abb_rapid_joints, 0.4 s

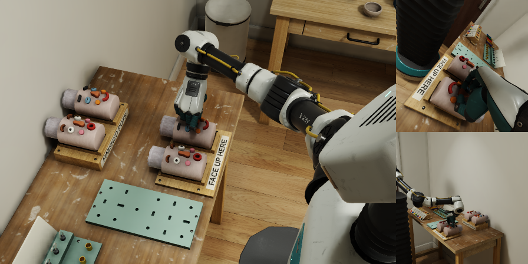R joints 23 51 56 82 -105 -109, 350 -527 88, 0 3 -100, 3 100 3, 5, tips 18 33 106, 18 61 108, 7 45 64, -10 42 57, -22 41 52. Torso joints 446. Base. Camera 140 286 1107, 15 -60 -78, -97 -25 1
MoveAbsJ [23.1,51.0,56.5,81.8,-105.1,-108.8], vmax, fine, tool0;
g_MoveTo 5.3;
Set_thumb [18.2,32.5,106.0];
Set_index [18.3,60.6,107.8];
Set_middle [6.7,45.0,64.0];
Set_ring [-10.5,41.9,57.4];
Set_little [-21.9,41.4,51.9];
Set_torso [445.5];
Set_base [0.0,0.0,0.0];

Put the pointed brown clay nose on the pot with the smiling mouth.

MoveAbsJ [23.3,50.8,56.1,81.4,-105.0,-109.0], vmax, fine, tool0;
g_MoveTo 10.9;
Set_thumb [18.2,28.3,106.7];
Set_index [17.9,64.4,108.0];
Set_middle [6.7,45.1,63.9];
Set_ring [-10.6,42.1,57.3];
Set_little [-21.3,40.6,52.4];
Set_base [-0.1,0.0,0.0];
